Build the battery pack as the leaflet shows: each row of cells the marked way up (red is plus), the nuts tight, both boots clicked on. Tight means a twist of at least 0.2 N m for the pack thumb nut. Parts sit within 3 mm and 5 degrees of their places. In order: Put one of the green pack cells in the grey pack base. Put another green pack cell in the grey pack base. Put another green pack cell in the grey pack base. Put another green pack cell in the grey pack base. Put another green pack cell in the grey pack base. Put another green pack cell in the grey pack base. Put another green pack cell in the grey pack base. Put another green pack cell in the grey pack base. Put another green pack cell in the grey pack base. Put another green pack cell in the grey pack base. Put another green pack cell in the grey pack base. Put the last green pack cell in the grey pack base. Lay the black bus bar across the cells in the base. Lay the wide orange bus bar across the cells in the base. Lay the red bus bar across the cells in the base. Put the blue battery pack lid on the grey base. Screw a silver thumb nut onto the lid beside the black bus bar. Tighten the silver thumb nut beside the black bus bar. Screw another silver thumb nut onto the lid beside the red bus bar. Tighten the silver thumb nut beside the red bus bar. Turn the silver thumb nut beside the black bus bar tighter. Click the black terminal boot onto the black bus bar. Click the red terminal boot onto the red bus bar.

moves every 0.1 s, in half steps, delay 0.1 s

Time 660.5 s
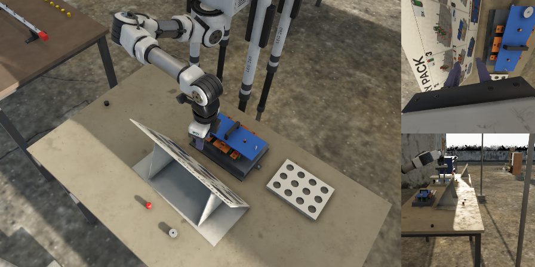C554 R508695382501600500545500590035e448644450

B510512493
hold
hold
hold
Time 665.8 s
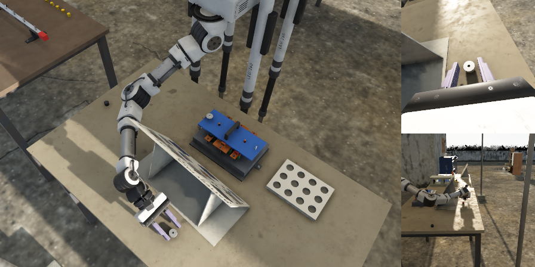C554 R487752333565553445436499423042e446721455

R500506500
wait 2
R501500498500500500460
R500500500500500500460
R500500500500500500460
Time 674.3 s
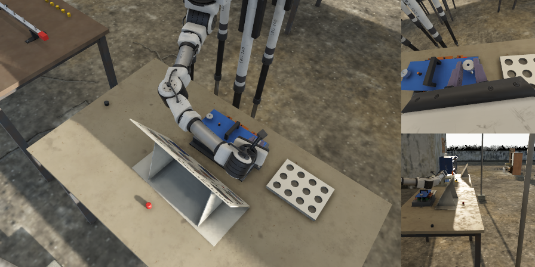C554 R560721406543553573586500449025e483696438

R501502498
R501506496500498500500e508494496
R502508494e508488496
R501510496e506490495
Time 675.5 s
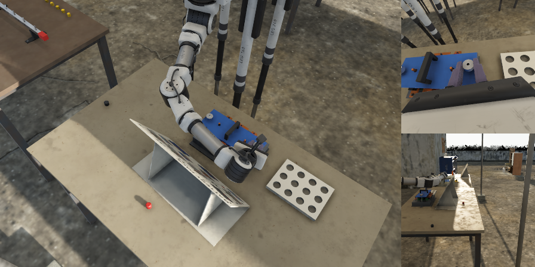C554 R560726405542553573587500450024e485695438

R502512501
hold
R500500500
hold
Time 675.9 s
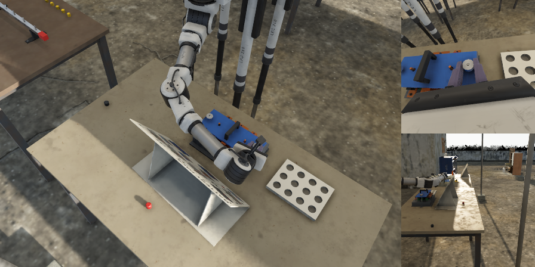C554 R560727405542553574587500450024e485696438

hold
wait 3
R503498502500500500514
hold
hold
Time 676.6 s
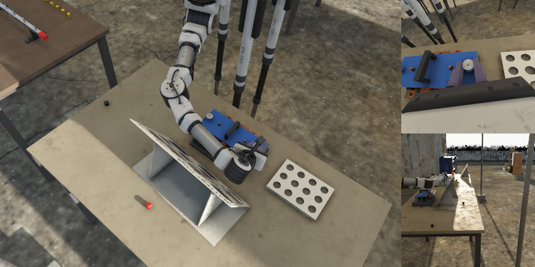C554 R560727405542553573587500450025e485696438

hold
R500500500499500502500
R498502499488498506500
R498502499476494513500
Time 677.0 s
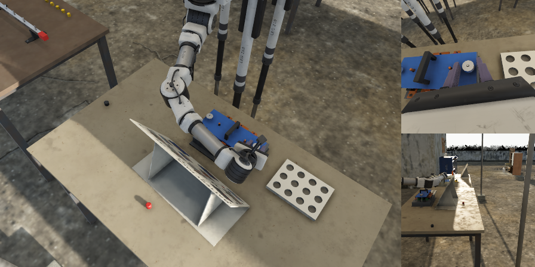C554 R560727405541556572587500451038e485695438

R500500500470488516500
R498500499469484517500
R497500498468478514500
R497500498466474513500e505446493
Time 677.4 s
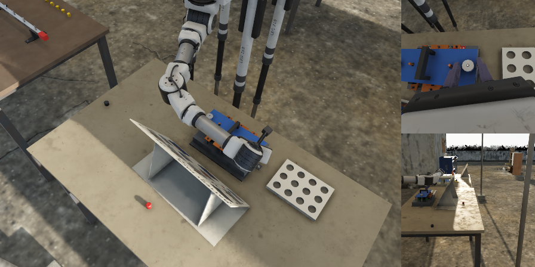C554 R560727405529572563591500458038e484690437

R497500498468468512500e506436495
R497500498468464512500
R497500498468460507500
R498500499468456504500
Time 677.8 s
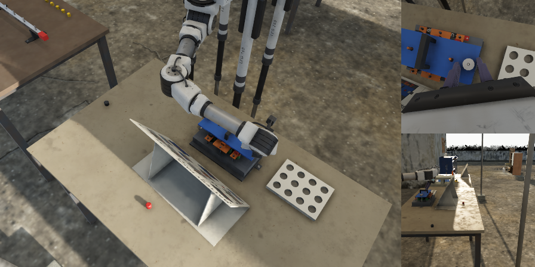C554 R559728405510587549598500480038e485679436

R497502498467452502500
R499502497468448500500
R498504496469444496500
R499504497470442494500
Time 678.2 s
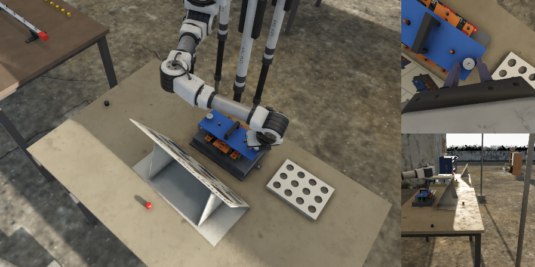C554 R559728404495596526598500520038e485673437

R499502497472438491500
R501502498475434487500
R501502498479428485500
R501502498483430486500
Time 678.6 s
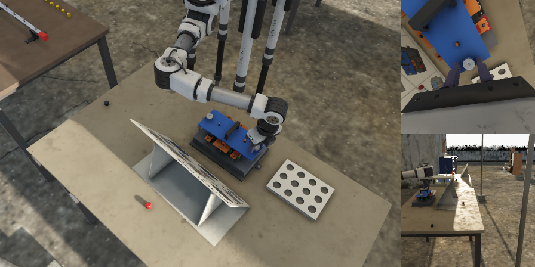C554 R559729404495600507583500556038e481672438

R501500498490452490500
hold
R500500500498496499500
hold
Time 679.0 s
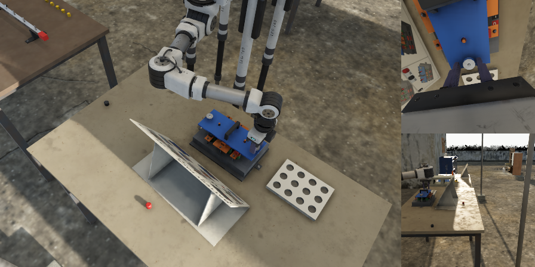C554 R559729404500600500564500577038e476673439

hold
R501502503
R502502504501502498500
R501502503
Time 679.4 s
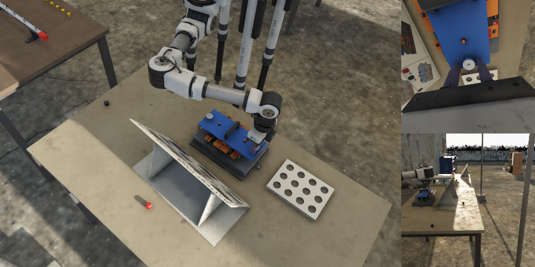C554 R559729404500600500564500577038e476673440

R499502502
hold
R500502500500500500462
hold
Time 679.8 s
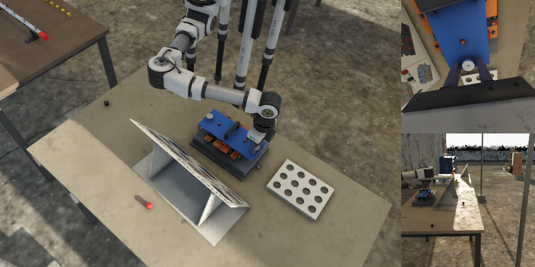C554 R559729404501600500564500576038e475673440

hold
hold
hold
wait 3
R500500500500520500500
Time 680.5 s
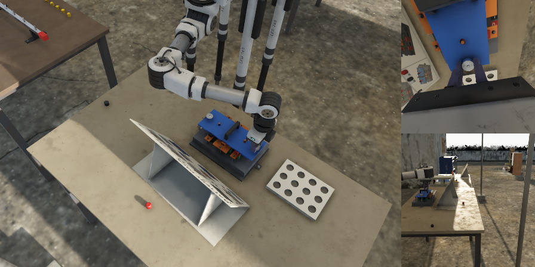C554 R559729404501600500564500577025e475673440

R500502500500558500500
R500504500500588500500
R500504500500598500500
R500504500500600500500
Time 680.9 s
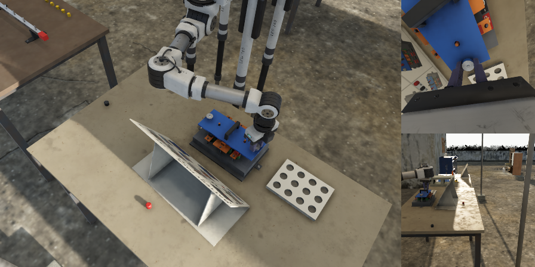C554 R559729404501600500586499551025e475673440

R500504500500602500500
R500504500500602500500
R500504500500600500500
R498504499500600500500
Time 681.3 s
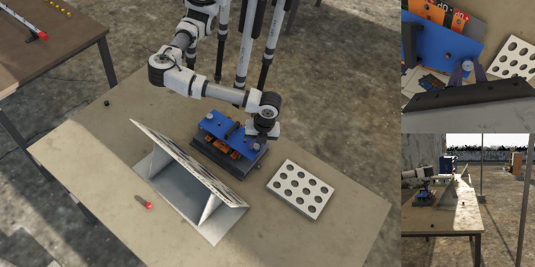C554 R559729404501600500597499474025e475670440

R498504499500600500500
R498504499500602500500
R498504499500602500500
R498504499500600500500
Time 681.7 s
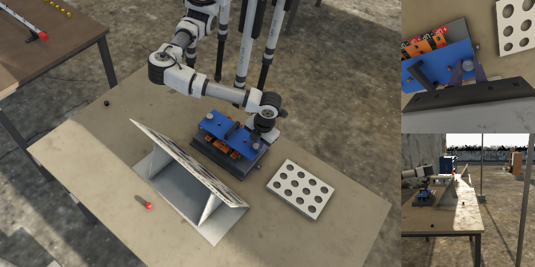C554 R560729404501600500557499418025e476668440

R498504499500600500500
R497504501500600500500
R497504501500602500500
R497504501502602501500
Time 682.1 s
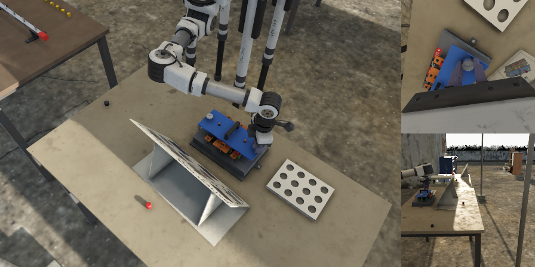C554 R560729404501600500500500400025e476666440

R497504501502602501500
R497504501502600501500
R497504501500600500500
R497504501500600500500
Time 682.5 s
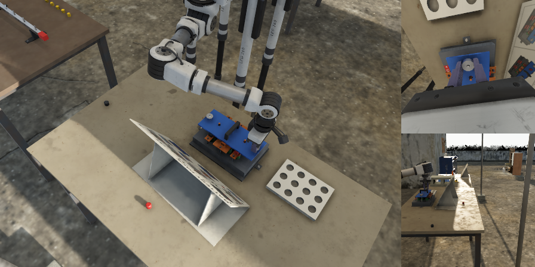C554 R560729404501600500429501430025e476663441

R497504501502600501500
R497504501502602501500
R497504501502602501500
R497504501500600500500
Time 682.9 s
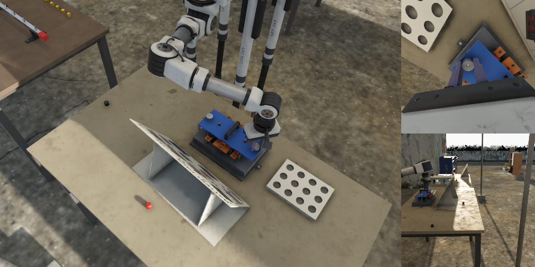C554 R560729404501600500401501484025e477661441

R499506502500600500500
R499504502502602501500
R499504502502602501500
R497504501502600501500
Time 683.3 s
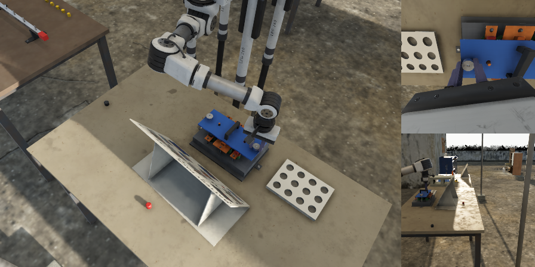C554 R560729404501600500419501559025e478656442

R497504501500600500500
R497506501502600501500
R499504502502600501500
R500504500500586500500
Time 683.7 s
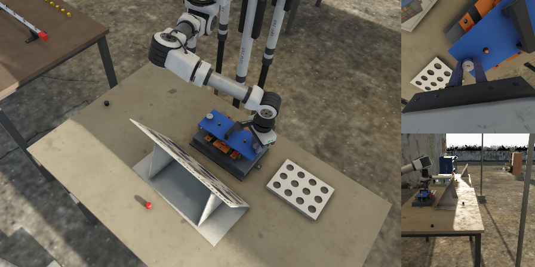C554 R559729404501600500476500597024e479651443

R500504500500550500500
R500504500500518500500
hold
hold
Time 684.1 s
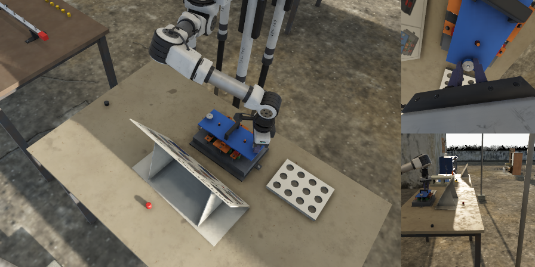C554 R559729404501600500508500600024e479650443

R500500500
hold
R500500500500500500500
hold
R500500500500500500515
R500500500500500500511
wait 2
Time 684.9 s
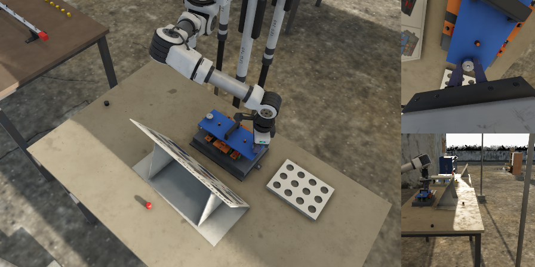C554 R559729404501600499508500600028e479650443

hold
hold
R500502500500488500500
R500502500500448500500
R500504500500408500500
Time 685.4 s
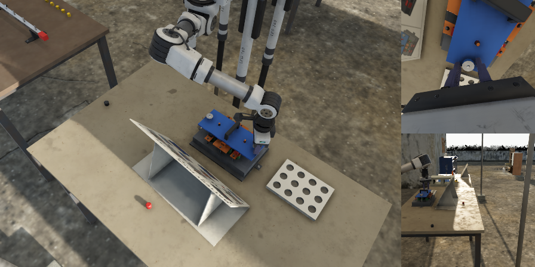C554 R559730404501600499502501600035e479651443

R500502500500386500500
R500502500500382500500
R500500500500382500500
R500500500500382500500
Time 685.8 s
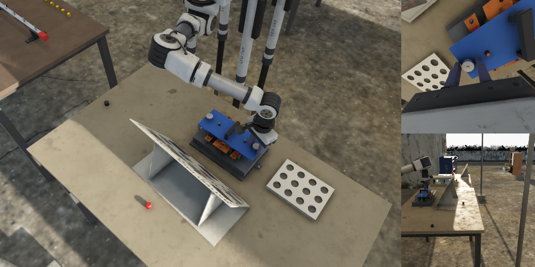C554 R559730404501600500431501572035e477656442

R500500500500382500500
R500500500500382500500
R500500500500382500500
R500500500500382500500
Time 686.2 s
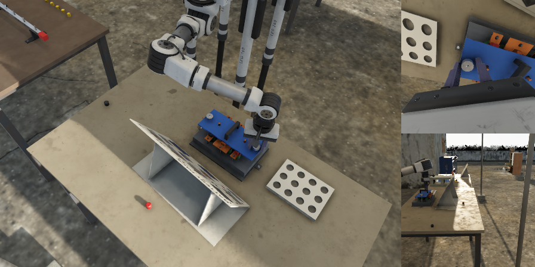C554 R559730404501600500400501499035e477660441

R500500500500382500500
R500500500498382499500
R500500500498382499500
R502500501500382500500
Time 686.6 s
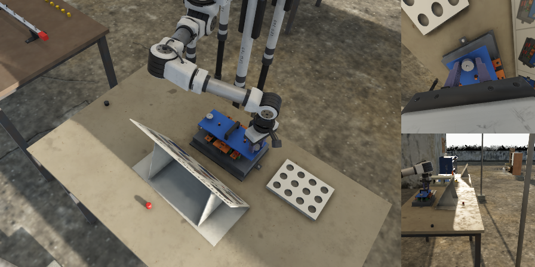C554 R559730404501600500433501426035e476664441

R502500501500382500500
R500500500500382500500
R498500499500382500500
R500500500500382500500
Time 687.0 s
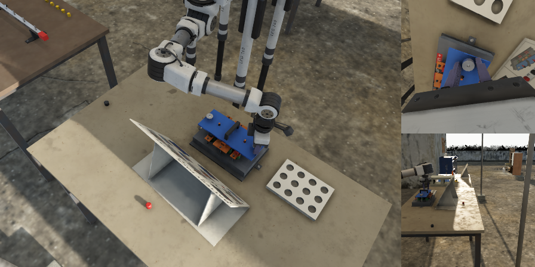C554 R559730404501600500509500400035e476666440

R502500501500382500500
R500500500500382500500
R500500500500382500500
R500500500500382500500
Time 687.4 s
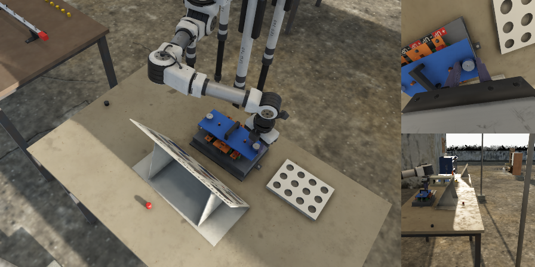C554 R559730404501600500573499431035e475668440

R500500500500382500500
R500500500500382500500
R500500500500382500500
R500500500500382500465
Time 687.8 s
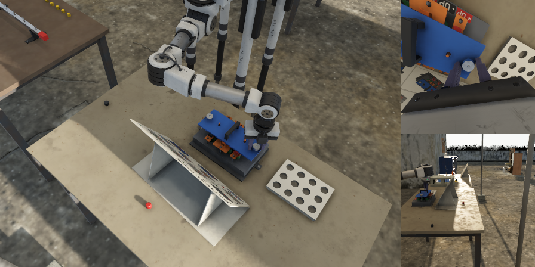C554 R559730404501600500600499507035e475670440

R500500500500382500500
R500500500500392500500
R500500500500432500500
hold
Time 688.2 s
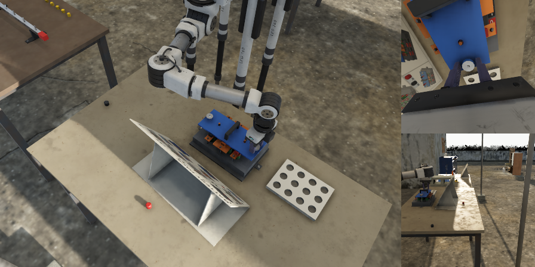C554 R559730404501600500564499576034e475672440

R500500500500496500500
hold
hold
hold
R500500500500546500500
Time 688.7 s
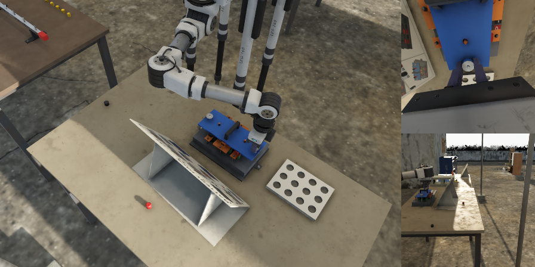C554 R559730404501600500555500584025e475672440

R500500500500592500500e500500500
R500500500500616500500
R500500500500618500500
R500500500500618500500
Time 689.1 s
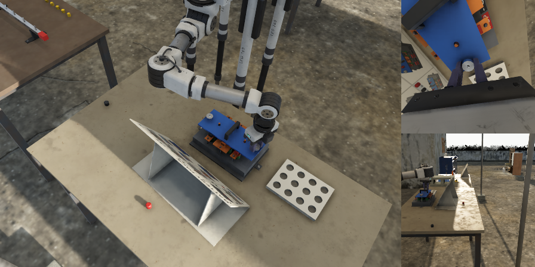C554 R559730405501600500588499547025e475672440

R500500500500618500500
R498500499500618500500
R498500499500620500500
R498500499500620500500
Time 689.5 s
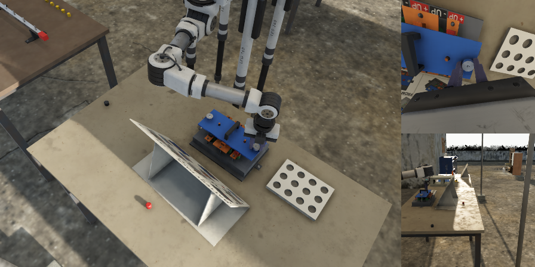C554 R560730405501600500591499458025e475669440

R498500499500618500500
R498500499500618500500
R498500499500618500500
R498500499500618500500
